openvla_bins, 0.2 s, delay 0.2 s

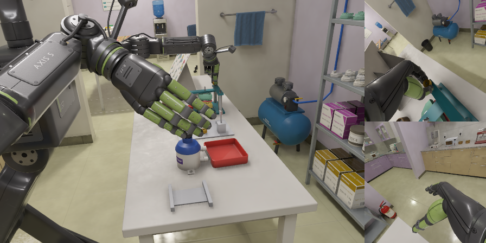R 18 -28 474, 74 45 50, 36 36 -86, 96, tips 15 -12 123, 21 106 124, 4 106 125, -13 107 122, -28 104 102. L 160 -195 1330, 6 91 42, -22 42 -88, 16, tips 21 -31 124, 17 -65 125, 2 -60 125, -9 -42 62, -21 -41 56. Base. Camera 497, -6 -91 -41

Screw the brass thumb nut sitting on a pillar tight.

128 128 128 128 128 128 255 128 128 128 128 128 128 128 128 128 128 128 128 128 128 128 128 128 128 128 128 128 7 127 127 127 129 129 128 131 127 127 128 128 128 128 128 128 128 128 128
